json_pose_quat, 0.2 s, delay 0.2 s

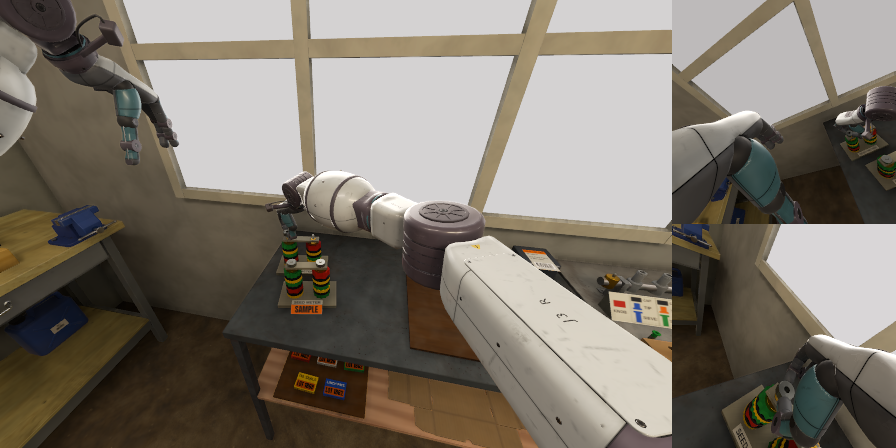R 910 263 156, 1 0 -100, 84 55 0, 12, tips 24 35 133, 27 80 135, 9 56 78. L 668 462 530, 0 0 -100, -99 -17 0, 119, tips 22 14 152, 30 -130 154, 6 -130 154. Base. Camera 172 10 661, 85 9 -52, 10 -99 0
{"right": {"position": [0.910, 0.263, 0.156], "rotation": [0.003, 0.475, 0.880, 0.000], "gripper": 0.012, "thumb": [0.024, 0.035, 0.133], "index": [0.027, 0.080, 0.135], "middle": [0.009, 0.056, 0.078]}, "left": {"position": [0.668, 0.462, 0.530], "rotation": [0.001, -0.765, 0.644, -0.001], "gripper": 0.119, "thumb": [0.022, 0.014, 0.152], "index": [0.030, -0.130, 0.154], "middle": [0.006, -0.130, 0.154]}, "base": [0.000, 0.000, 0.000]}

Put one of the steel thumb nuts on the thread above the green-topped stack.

{"right": {"position": [0.911, 0.261, 0.145], "rotation": [0.002, 0.475, 0.880, 0.000], "gripper": 0.000, "thumb": [0.025, 0.042, 0.130], "index": [0.028, 0.071, 0.131]}, "left": {"position": [0.669, 0.461, 0.530]}}
